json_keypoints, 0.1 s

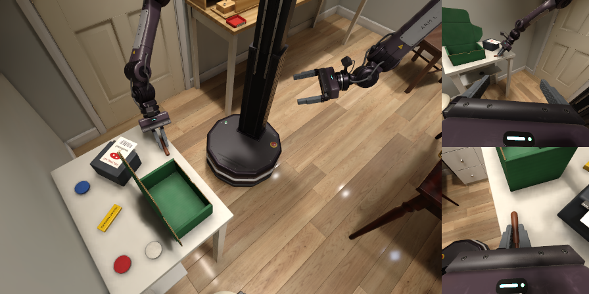R 568 -131 19, 36 55 -76, 84 -54 0, 13. L 223 242 219, 43 -84 -33, -89 -46 4, 110. Base. Camera 933 317 801, -50 -26 -83, -50 87 3
{"right": {"points": [525.0, -196.9, 109.7, 554.0, -122.4, 18.7, 581.5, -140.2, 18.8]}, "left": {"points": [171.9, 343.3, 257.8, 165.5, 211.9, 221.4, 280.6, 272.1, 216.1]}, "base": [0.0, 0.0, 0.000]}

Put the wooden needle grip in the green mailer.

{"right": {"points": [524.9, -196.6, 110.7, 555.5, -123.1, 19.7, 579.7, -138.7, 19.8]}, "left": {"points": [172.0, 343.2, 257.8, 165.6, 211.9, 221.3, 280.8, 272.1, 216.1]}}
